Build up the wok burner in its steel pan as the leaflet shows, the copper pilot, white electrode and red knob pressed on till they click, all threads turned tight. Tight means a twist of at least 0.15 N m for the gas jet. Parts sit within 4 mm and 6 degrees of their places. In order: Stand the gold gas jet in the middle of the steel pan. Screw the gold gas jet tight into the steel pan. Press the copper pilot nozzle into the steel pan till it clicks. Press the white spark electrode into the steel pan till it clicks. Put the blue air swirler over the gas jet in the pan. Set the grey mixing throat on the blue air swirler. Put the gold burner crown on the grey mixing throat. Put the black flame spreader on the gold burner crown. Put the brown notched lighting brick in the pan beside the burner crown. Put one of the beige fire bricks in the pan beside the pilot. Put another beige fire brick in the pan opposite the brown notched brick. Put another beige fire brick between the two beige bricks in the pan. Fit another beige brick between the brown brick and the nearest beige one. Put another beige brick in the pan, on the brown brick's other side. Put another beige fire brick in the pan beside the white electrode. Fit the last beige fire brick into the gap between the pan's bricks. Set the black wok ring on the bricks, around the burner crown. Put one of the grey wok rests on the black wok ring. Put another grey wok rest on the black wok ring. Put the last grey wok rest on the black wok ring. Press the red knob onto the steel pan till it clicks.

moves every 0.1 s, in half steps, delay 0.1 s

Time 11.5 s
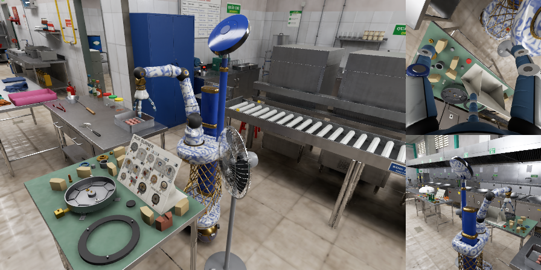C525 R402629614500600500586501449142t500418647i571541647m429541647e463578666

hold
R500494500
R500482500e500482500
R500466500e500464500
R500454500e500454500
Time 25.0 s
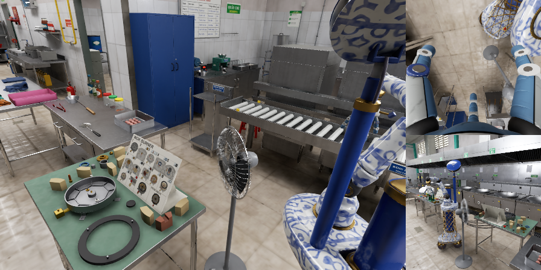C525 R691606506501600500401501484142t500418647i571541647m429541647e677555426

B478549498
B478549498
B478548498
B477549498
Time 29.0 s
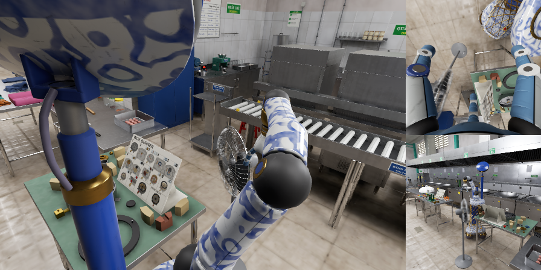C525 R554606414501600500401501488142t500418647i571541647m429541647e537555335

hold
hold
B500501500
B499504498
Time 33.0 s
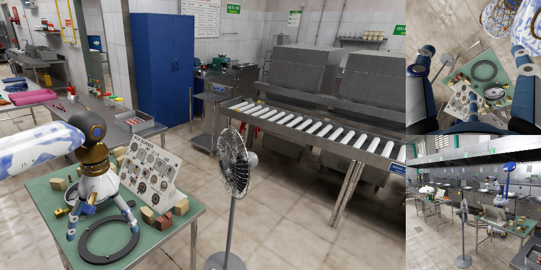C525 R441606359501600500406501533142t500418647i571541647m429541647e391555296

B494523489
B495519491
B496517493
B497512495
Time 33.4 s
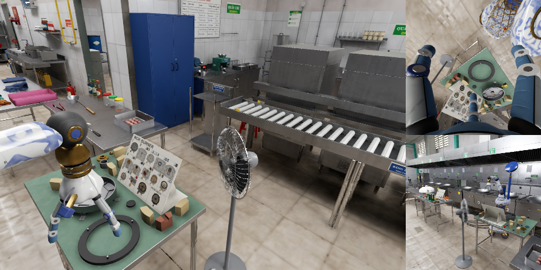C525 R433606358501600500407501536142t500418647i571541647m429541647e381555296

B498509496
B498505497
hold
hold
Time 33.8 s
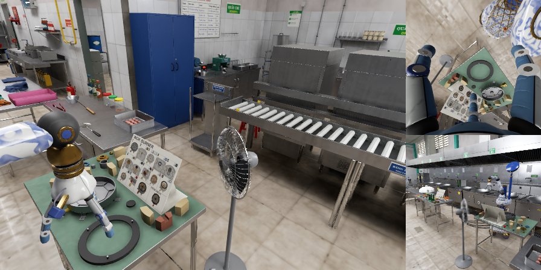C525 R429606357501600500407501538142t500418647i571541647m429541647e376555296

hold
hold
hold
hold
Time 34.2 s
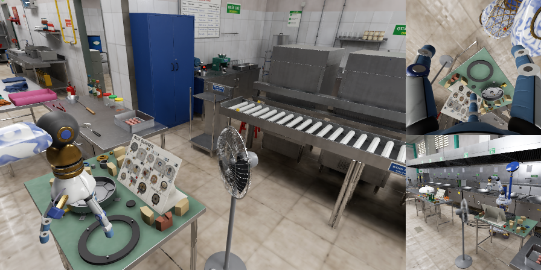C525 R429606357501600500407501538142t500418647i571541647m429541647e376555296

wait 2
B502502500
B506506500
B511512500
B516518499
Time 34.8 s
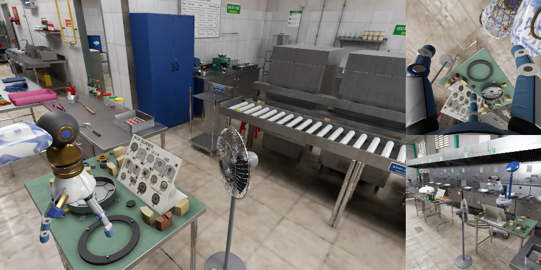C525 R429606358500600500407500538142t500418647i571541647m429541647e376555297

B522523499
B526527499
B531532500
B535536499
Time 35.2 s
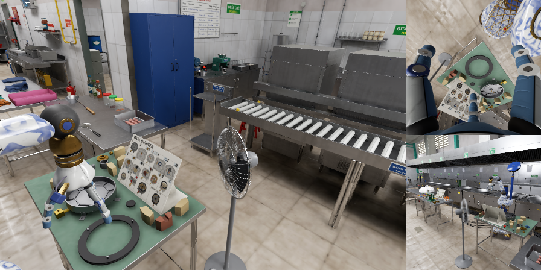C525 R424606369500600500407500538142t500418647i571541647m429541647e370555309

B539540499
B542544499
B545548499
B547549499
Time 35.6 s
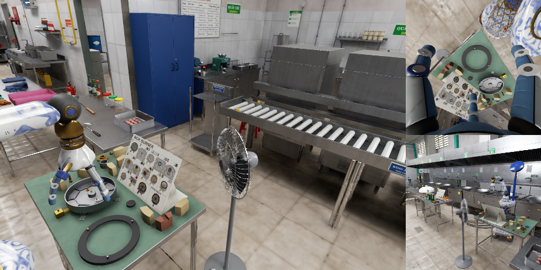C525 R415606390500600500408500538142t500418647i571541647m429541647e361555330

B550551499
B551553499
B551554498
B552555498
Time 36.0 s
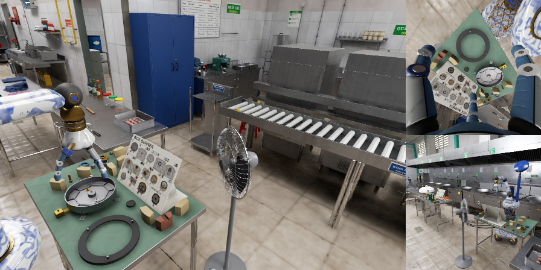C525 R403606417500600500408501538142t500418647i571541647m429541647e349555356

B551553499
B552553499
B550552499
B547550499
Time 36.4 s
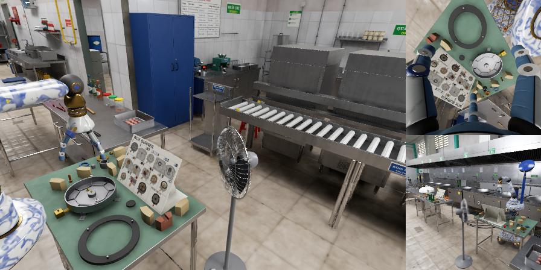C525 R390606445500600500408501539142t500418647i571541647m429541647e336555385

B545547499
B541543499
B538540499
B535537499
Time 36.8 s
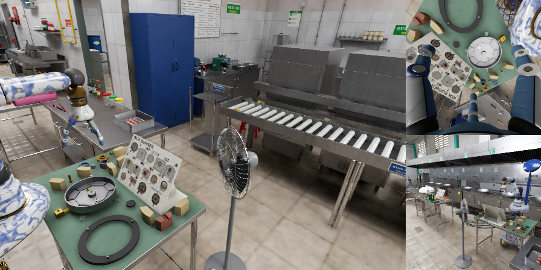C525 R379606470501600500408501539142t500418647i571541647m429541647e325555410

B531532499
B527527499
B521522499
B516517500
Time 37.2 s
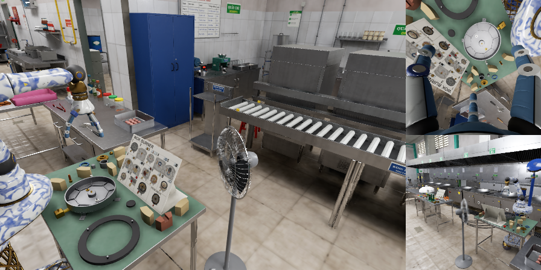C525 R372606488501600500408501539142t500418647i571541647m429541647e318555428

B511512500
B506506500
hold
hold
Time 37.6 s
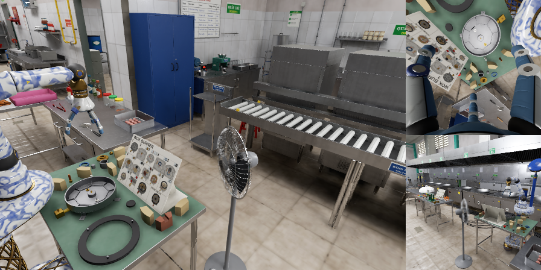C525 R369606495501600500408501539142t500418647i571541647m429541647e315555434

hold
hold
hold
hold
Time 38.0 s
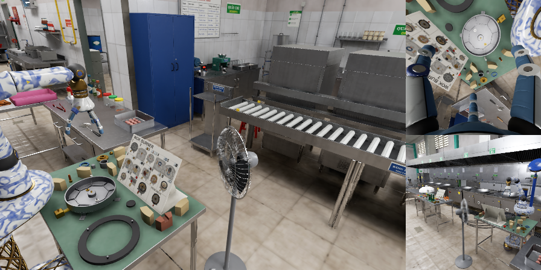C525 R369606494500600500408501539142t500418647i571541647m429541647e315555434

hold
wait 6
R498490502
R497486508500498500500t500503500i498499500m502499500
R494504529500494500500t500508500i493496500m507496500
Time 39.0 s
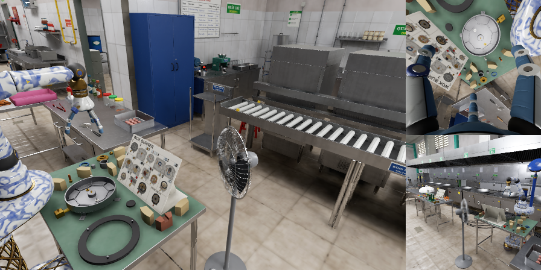C525 R369606494500600500408501539142t500418647i571541647m429541647e314555435

R488530548500490500500t500512500i490494500m510494500
R485548565500486500500t500510500i491495500m509495500
R482554573500484500500t500508500i491495500m509495500
R480558577500482500500t500506500i491495500m509495500
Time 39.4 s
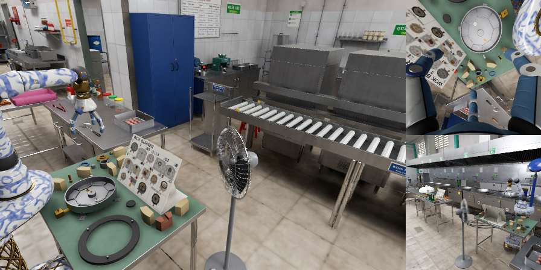C525 R366612505500600499405501532122t500431647i560534647m440534647e317554439

R480558577502482500500t500505500i491495500m509495500
R480558577502484500500t500505500i491495500m509495500
R480558577502484500500t500507500i491495500m509495500
R480558577502482500500t500508500i491495500m509494500
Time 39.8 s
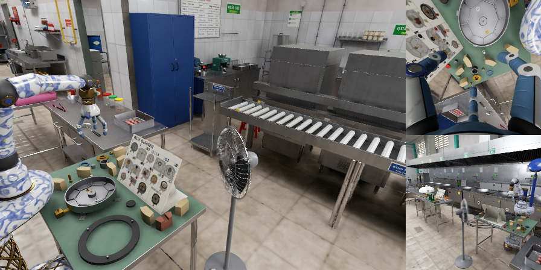C525 R362624521500600499402500520100t500439647i548528647m452528647e324555448

R480560577502482500500t500508500i490494500m510494500
R480558577502484500500t500508500i490494500m510494500
R480558577502484500500t500508500i490494500m511494500
R480558577504482499500t500508500i489494500m511494500
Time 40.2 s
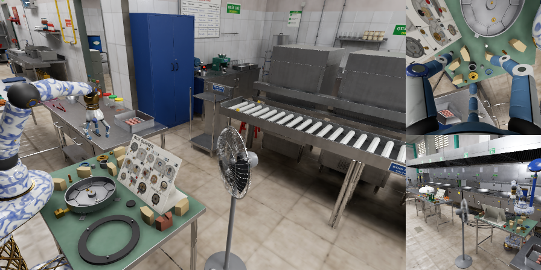C525 R358637537500600498400500508075t500449647i537521647m463521647e334560460

R480560577504482499500t500511499i489494499m511494499
R480560577502484498500t500512499i495497499m505497499
R480558577502484498500t500512500i495497500m505497500
R480558577502482500500t500511500i497498500
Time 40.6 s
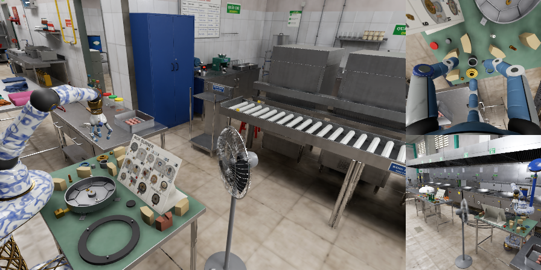C525 R354649554500600499400500495050t500463646i527516646m474515646e343568473

R480558575502482500500t500503499i494496498m506496498
R480560577502484500500t500512496i481489492m518489492
R480560577502484500500t500501500i499500500m501500500e506548574
R480560575502482500500t500509498i492496497m508496497
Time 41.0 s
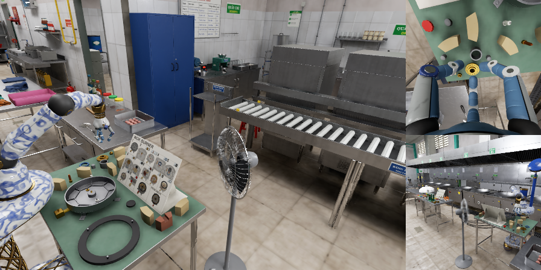C525 R349661570499600499401499483024t500474644i515508643m485508643e348578489

R480560577502482498500t500498502i509505504m491506504
R480560577502484498500
R482560577502484500500
R482558577504482499500
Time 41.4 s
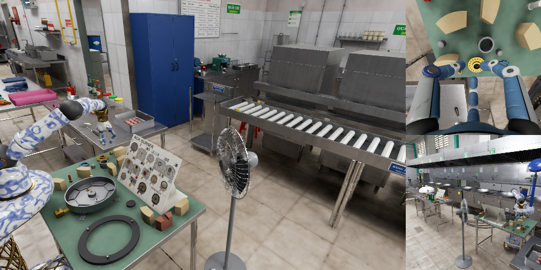C525 R345674586500600499404499471035t500474646i521512646m479513646e348590505

R482560577504482499500
R480560575502484498500m499500500
R482558575502484498500
R485552565502486498500
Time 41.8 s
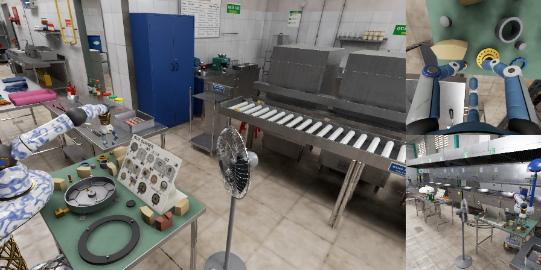C525 R341686602499600499409499459038t500473646i523513647m477514647e342605520

R485542554504488499500
R488536542504490499500e478578533
R495536523e498572512
R505534505e505540503
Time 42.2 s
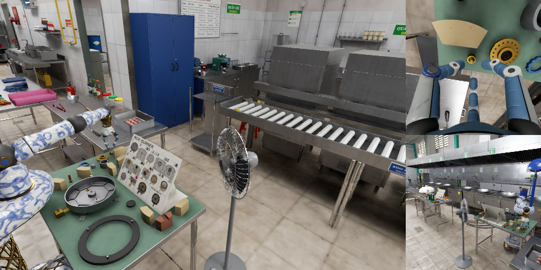C525 R338695612499600500413499451038t500473646i523513647m476514647e334620531

R504518499
hold
hold
hold
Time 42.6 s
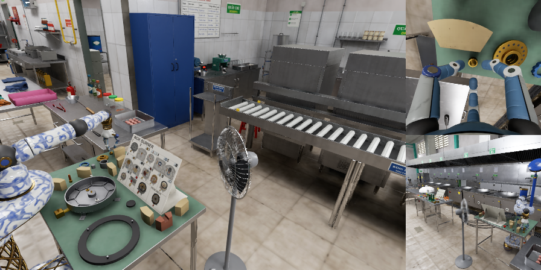C525 R338698612500600500412500452038t500473646i523513647m476514647e334625531

hold
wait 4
R497484496t500505500i495497500m505497500
R494468489
R487452465500502500500t500505500i495497500m505497500
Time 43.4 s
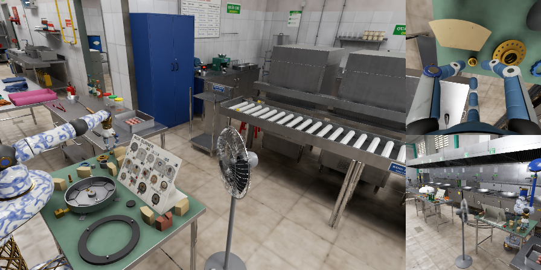C525 R338697612500600500412500452036t500474646i522513647m477513647e335624531

R479444438500506500500t500505500i495497500m505497500
R473432419500508500500t500505500i495497500m505497500
R468426410498508502500t500505500i495497500m505497500
R467426408496506503500t500505500i495497500m505497500
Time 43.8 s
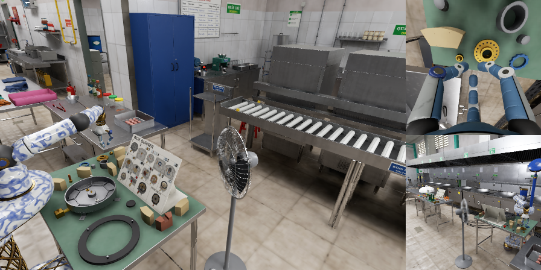C525 R334686601501600502411502455021t500481646i516509647m484509647e345612520

R468426410496508503500t500505500i495497499m505497499
R466426410498508502500t500505500i495497499m505497499
R466426410498508502500t500505500i495497500m505497500
R468424410496508503500t500505500i496498500m504498500
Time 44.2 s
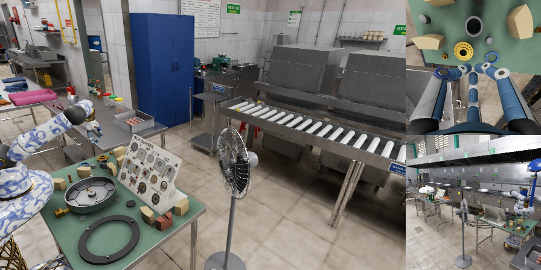C525 R326669580501600502408502460007t500488646i509505646m490506646e352596504

R468424410496508503500t500505500i496498500m504498500
R468428414496506503500t500505500i496498500m505497500
R469432417496506503500t500502499i496498498m504498498
R475448435496506503500t500505497i493496496m506496496
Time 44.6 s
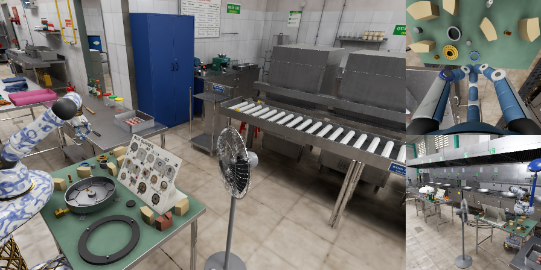C525 R320654561501600501406501465000t500492648i507504648m493504648e352583488

R484468454m507496496
R491494477t500505498
R497510490t500505498
R500512498
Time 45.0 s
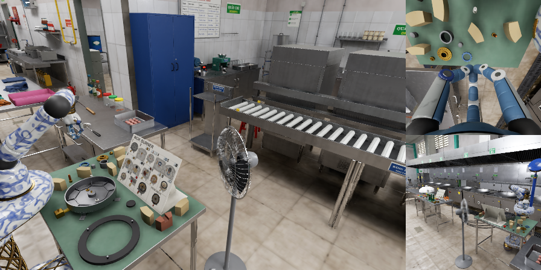C525 R316649553500600500406501467000t500493647i506504647m493504647e351577479

hold
R500500500500502500500
hold
hold
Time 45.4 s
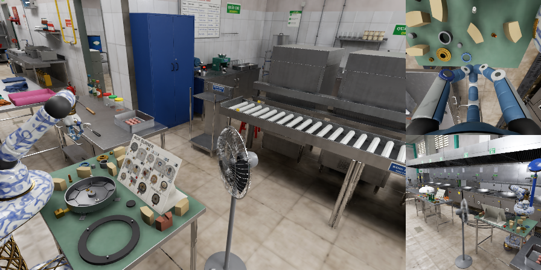C525 R316650553500600500405500468000t500493647i506504647m493504647e351577479

hold
R500496500i494496497m506497497
R504486499504500499500
R510472497506502501500e495484475
R515458494510504501500e489476461
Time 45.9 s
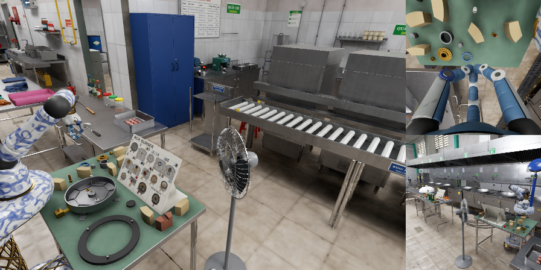C525 R317648553500600502405501468000t500493647i506504647m493504647e351577478

R519446491512504498500t500504498e481468450
R520436487514504498500e472462441
R520426485516504496500e463456432
R518420481517504494500m505496497e450454430
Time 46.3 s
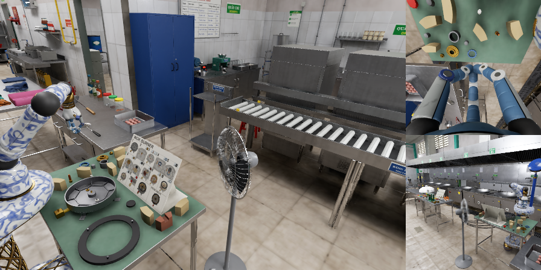C525 R321636551501599511404504471000t500493647i506504647m493504647e347570468

R511420480517504492500e438452432
R505420479515502490500i494497497e425448436
R498428482513502488500e412448445
R490440487508500487500e404452461
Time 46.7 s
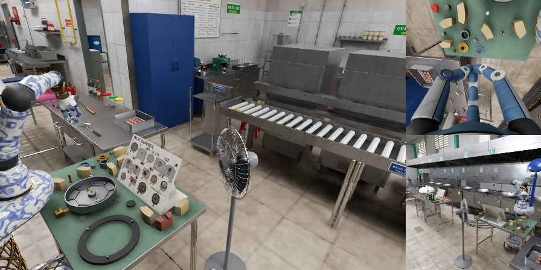C525 R323621547507597522404513474000t500492647i506503647m493503647e334560453

R483456494504498485500e396456478
R480472501500498486500e392460494
R477492509496498486500e395466512
R478512515492496489500e403472531
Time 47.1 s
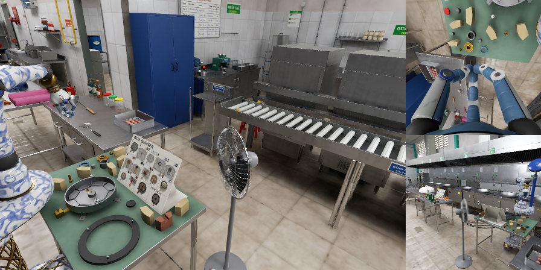C525 R320611546518595526407524473000t500492647i506504647m493503647e313551448

R483530521489496493500e414480548
R487546524486498498500e431488560
R494560527484498502500e447494570
R500570526485498506500e464498574
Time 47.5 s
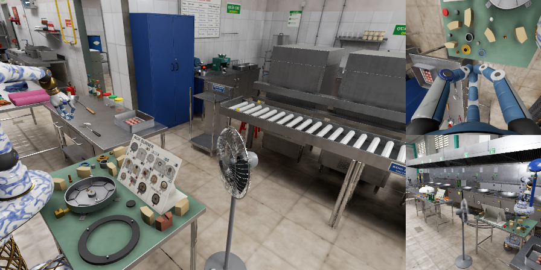C525 R316619550521596517408526469000t500492647i506504647m493503647e295546457

R503574522485498510500
R504574518487500512500
R506572513490502514500e505510564
R508568511490502515500i495497497e516510556
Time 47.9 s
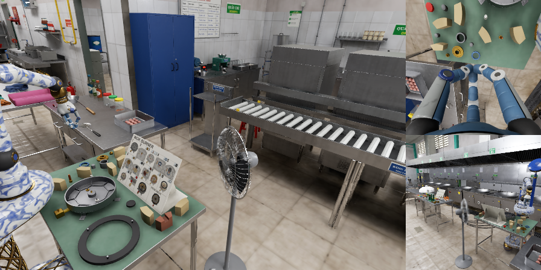C525 R316635554514599507407515466000t500492647i506504647m493503647e289547473

R509558507492502515500e521512548
R507548505496502513500e519510536
R505538503497502510500t500504498e518508526
R502528502497502508500
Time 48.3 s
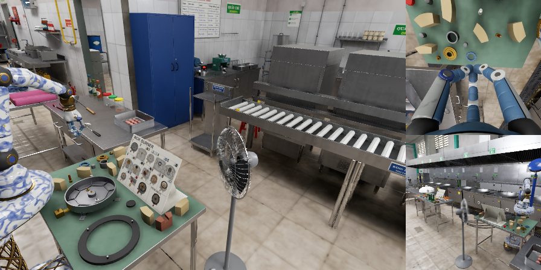C525 R317647556504600501406504467000t500492647i506504647m493503647e293549484

R502516502499500506500
R500506500
hold
Rm505497497
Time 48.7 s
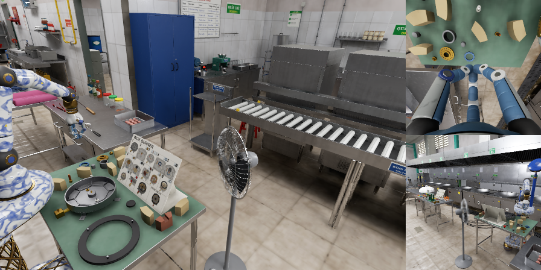C525 R318650556500600500406500467000t500492647i506504647m493503647e295550487

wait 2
R502492502
R503486506t500503498i495498497
R510504527500498500500t500499498i499500498m501499498
R517534550500496500500t500489500i509506500m491505500
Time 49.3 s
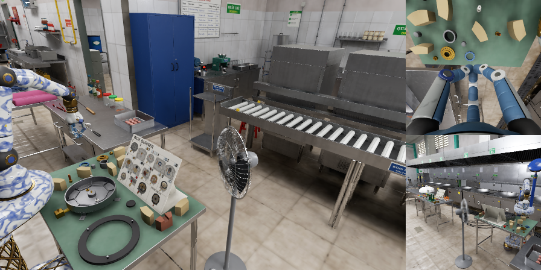C525 R318649557500600500406500467000t500492647i506504647m493503647e295550487

R526560575500494500500t500481500i517510500m484509500
R532574588500492500500t500482500i517510500m484510500
R533580596502492500500t500490500
R534582598502492500500i505503500m495503500
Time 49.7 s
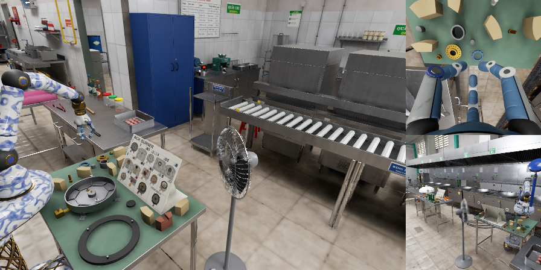C525 R322657568500600499407500464025t500478647i517510647m483509647e299558503

R533580596502492500500
R533580596504490497500
R534582598504490497500t500501500i500499500
R534582598504492499500
